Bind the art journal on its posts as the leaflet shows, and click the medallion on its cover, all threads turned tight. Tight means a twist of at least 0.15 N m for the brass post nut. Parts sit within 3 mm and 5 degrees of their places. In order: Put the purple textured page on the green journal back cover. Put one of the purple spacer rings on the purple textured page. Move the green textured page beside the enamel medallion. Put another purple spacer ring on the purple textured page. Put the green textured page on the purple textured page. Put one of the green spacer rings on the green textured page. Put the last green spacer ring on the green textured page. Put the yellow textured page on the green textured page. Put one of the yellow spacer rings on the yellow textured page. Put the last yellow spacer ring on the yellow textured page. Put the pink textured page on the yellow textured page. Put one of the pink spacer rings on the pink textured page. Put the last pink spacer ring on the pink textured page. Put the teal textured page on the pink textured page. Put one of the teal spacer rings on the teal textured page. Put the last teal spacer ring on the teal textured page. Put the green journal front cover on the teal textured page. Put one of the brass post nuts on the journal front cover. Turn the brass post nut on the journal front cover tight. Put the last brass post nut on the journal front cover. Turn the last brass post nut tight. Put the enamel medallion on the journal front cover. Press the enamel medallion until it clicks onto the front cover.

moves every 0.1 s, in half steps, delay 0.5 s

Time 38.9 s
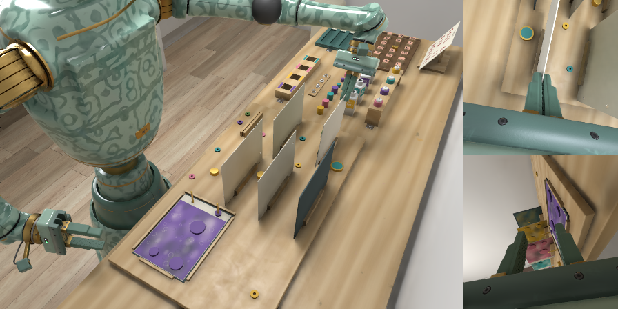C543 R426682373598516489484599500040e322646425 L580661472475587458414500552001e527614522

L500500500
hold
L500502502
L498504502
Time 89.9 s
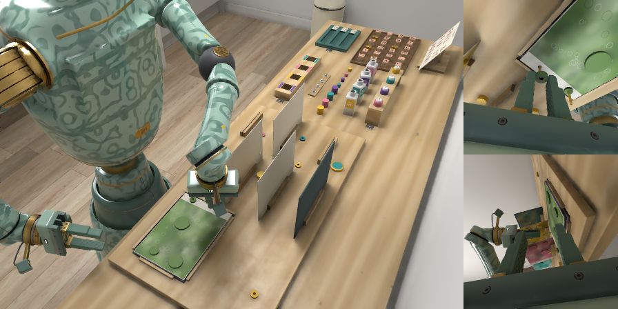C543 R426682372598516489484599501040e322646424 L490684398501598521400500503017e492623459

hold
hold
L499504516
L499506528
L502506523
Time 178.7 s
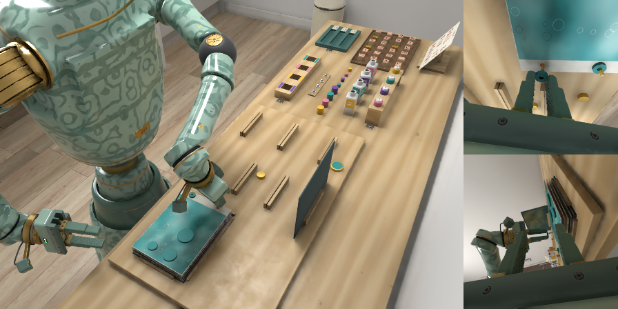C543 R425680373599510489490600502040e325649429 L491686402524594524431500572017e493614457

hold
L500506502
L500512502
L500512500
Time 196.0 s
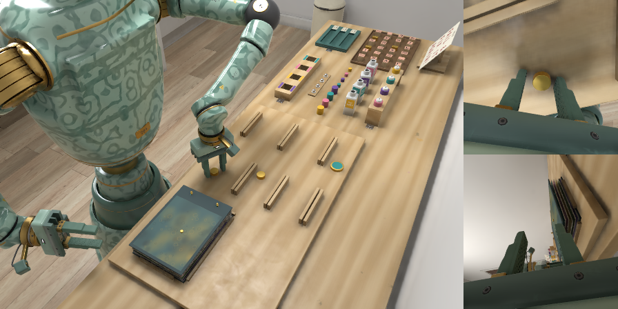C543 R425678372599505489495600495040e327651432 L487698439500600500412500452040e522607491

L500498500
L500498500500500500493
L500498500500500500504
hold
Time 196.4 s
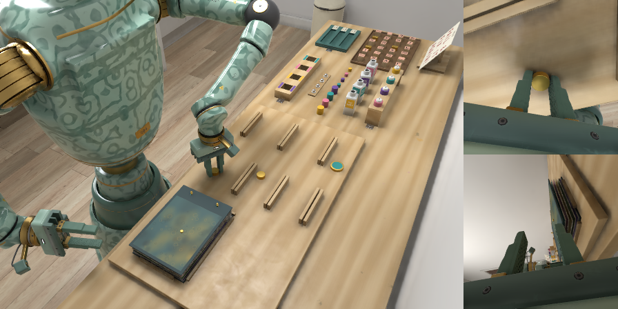C543 R425678372599505489495600495040e327651432 L487698439500600500412500452024e522607491

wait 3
L497472481500474500500
L493446458500450500500
L489450443500442500500
L488468435500438500500
L489476431500436500500
L489478431500436500500
L489478431498438500500
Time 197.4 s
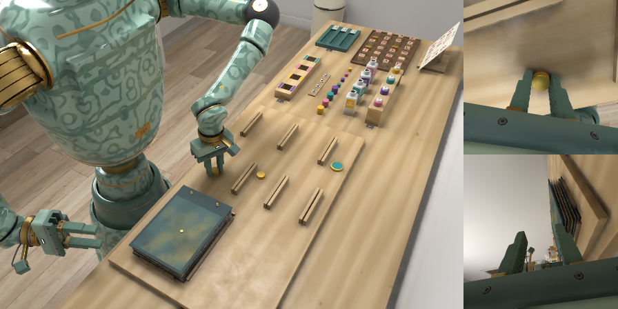C543 R425678372599505489495600495040e327651432 L487694436500600500419500441024e520602488

L488480437498442500500
L494488463500464500500
L498496488500488500500
hold
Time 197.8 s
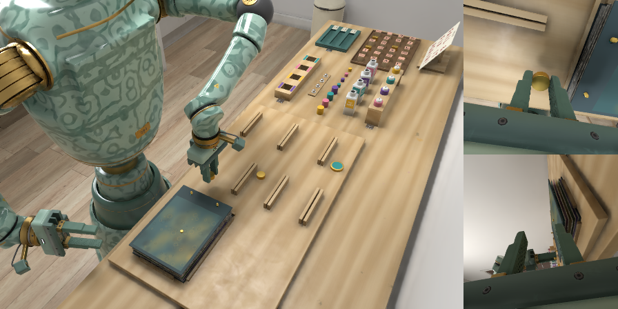C543 R425678372599505489495600495040e327651432 L485687424500600501450501413024e515598479

hold
L481500503
L463502506
L456504507
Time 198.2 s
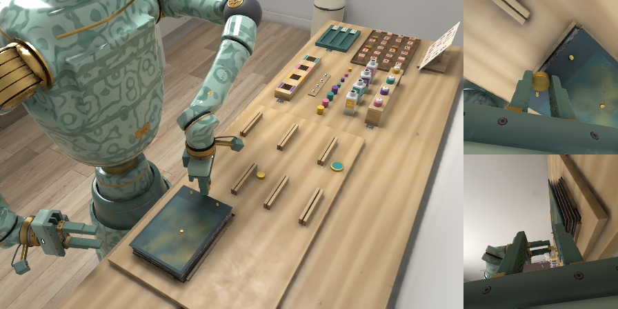C543 R425678372599505489495600495040e327651432 L483684411500600501488501401024e508596470

L461504506
L475506504
L494508501
L500508500
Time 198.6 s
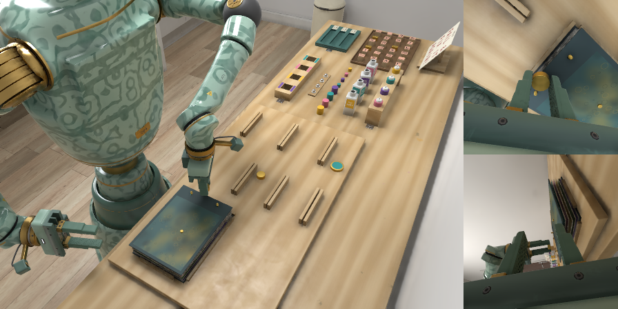C543 R425678372599505489495600495040e327651432 L481684411500600500489500401024e508596469

L500506500498500500500
L500506500
L500506502
hold
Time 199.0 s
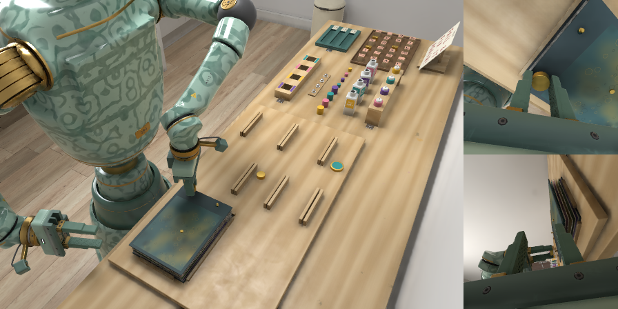C543 R425678372599505489495600495040e327651432 L473685412500600500489500401024e505595467

L500500500
hold
hold
L500502500
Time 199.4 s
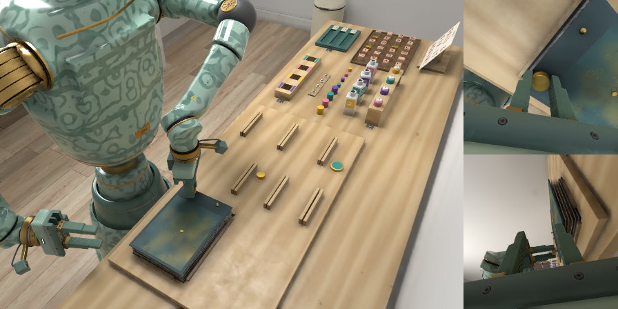C543 R425678372599505489495600495040e327651432 L473687412500600500489500401024e505596466

L500506502500508500500
L500504502500548500500
L502502502500592500500
L500502502500610500500
L500502502500614500500
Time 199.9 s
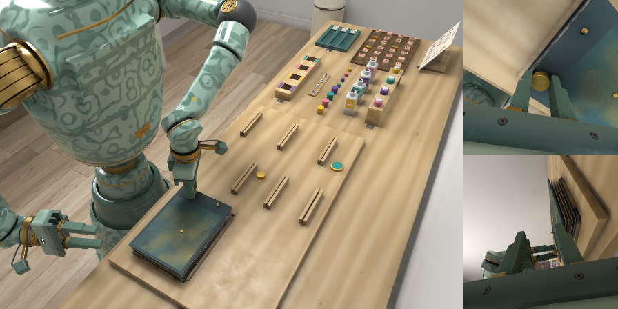C543 R425678372599505489495600495040e327651432 L473687412500600500489500401024e505597466

L500502502500616500500
L500502502500616500500
L502502502500614500500
L502502502500614500500
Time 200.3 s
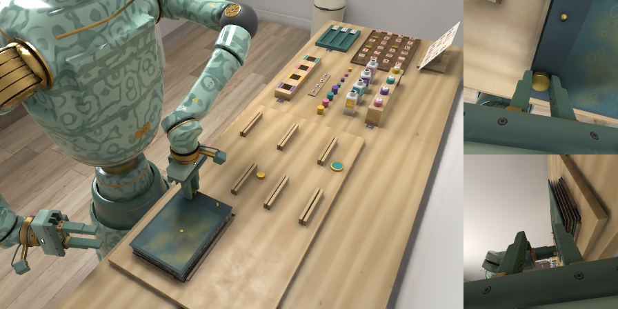C543 R425678372599505489495600495040e327651432 L473688412500600500445500416024e507600467

L502502502500616500500
L502502502500616500500
L502502502500614500500
L502502502500614500500
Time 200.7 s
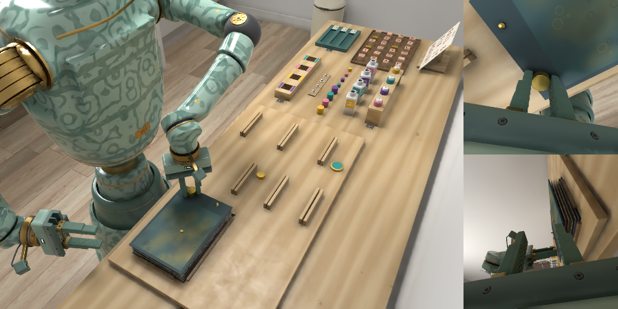C543 R425678372599505489495600495040e327651432 L473688412500600499401500489024e508607470

L502502502500614500500
L502502502500614500500
L502502502500614500500
L502502500500614500500
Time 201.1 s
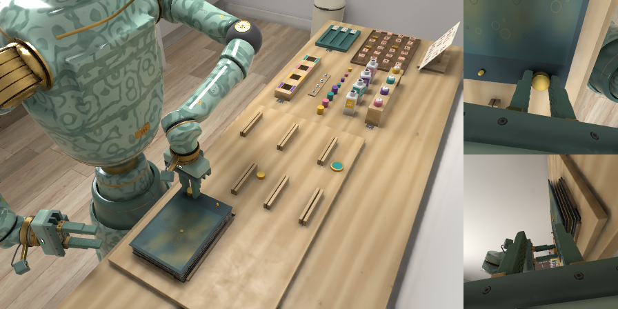C543 R425678372599505489495600495040e327651432 L473688412500600499435501576024e509614472

L502502500500616500500
L502502500500616500500
L502500500500614500500
L502500500498614500500
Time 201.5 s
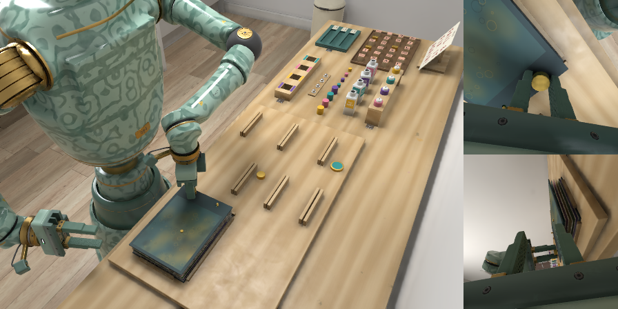C543 R425678372599505489495600495040e327651432 L473688412500600500506500600024e509618473

L502500500498614500500
L502500500500614500500
L502500500500614500500
L502500500500606502500
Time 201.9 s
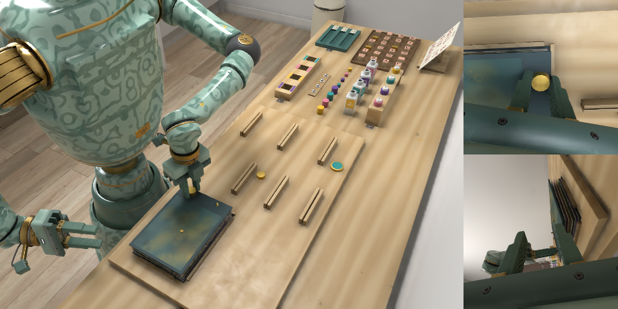C543 R425678372599505489495600495040e327651432 L473688412500600500581500559024e509623474

L502500500500564502500
L500500500500522500500
hold
hold
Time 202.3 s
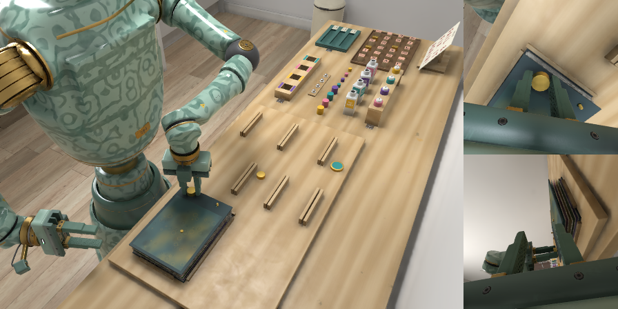C543 R425678372599505489495600495040e327651432 L473688413501600500597499476024e508627476

L500500500500498500513
hold
L500500500500500500500
hold
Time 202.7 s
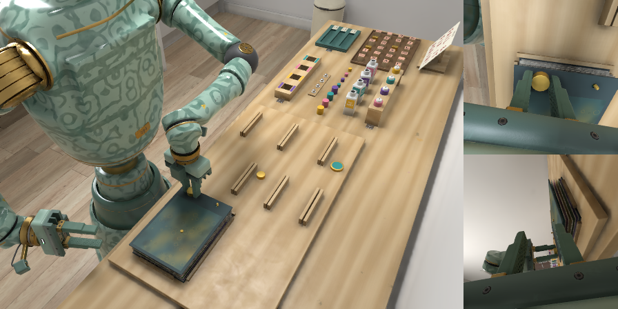C543 R425678372599505489495600495040e327651432 L473688412500600500580500440024e507630476

L500500502500474500500
L500498502500428500500
L500496500500398500500
L500498500500390500500
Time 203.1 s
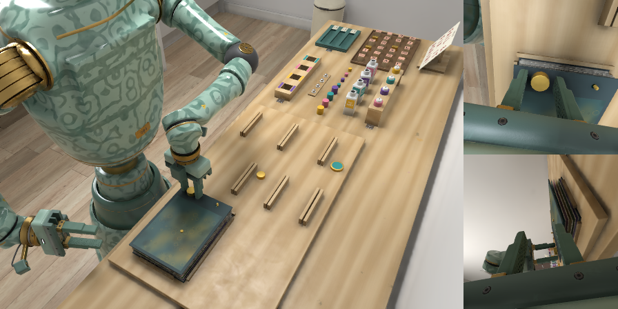C543 R425678372599505489495600495040e327651432 L473688412500600500580500440037e507630476

L500500500500388500500
L498498500500388500500
L500498500502388500500
L500498500502388500500
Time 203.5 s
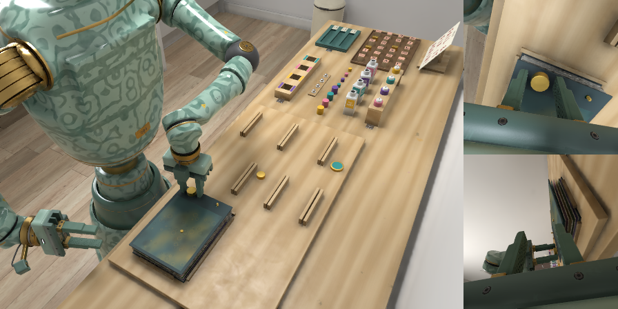C543 R425678372599505489495600495040e327651432 L474688413500600500596500472037e508629476

L500498502500390498500
L500500502500390498500
L498500500500388500500
L500498500500388500500
